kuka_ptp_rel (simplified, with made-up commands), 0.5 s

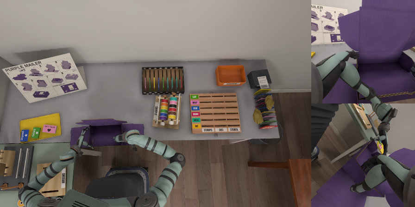R joints 50 44 -50 112 91 -73 -11, 427 -53 851, 17 1 -98, -4 100 0, 51, tips 13 3 105, 17 69 105, 4 65 105. L joints 14 52 -32 130 32 -54 110, 434 137 862, 19 -72 -67, -97 -26 0, 81, tips 15 30 91, 18 -106 93, 3 -109 93. Torso joints 230. Base. Camera 277 -283 2206, 27 0 -96, -3 -100 -1

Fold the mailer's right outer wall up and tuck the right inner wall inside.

R: PTP_REL {A1 -1.07, A2 -0.70, A3 -0.48, A4 -1.01, A5 -1.32, A6 1.01, A7 -1.33}
R: GRIP(36.1)
R: SET_thumb({thumb_x 0.0, thumb_y 5.9, thumb_z 0.1})
R: SET_index({index_x -0.1, index_y -7.6, index_z 0.0})
R: SET_middle({middle_x 0.0, middle_y -7.4, middle_z 0.0})
L: SET_thumb({thumb_x -1.5, thumb_y -0.4, thumb_z -0.5})
L: SET_index({index_x -1.0, index_y -1.8, index_z -1.8})
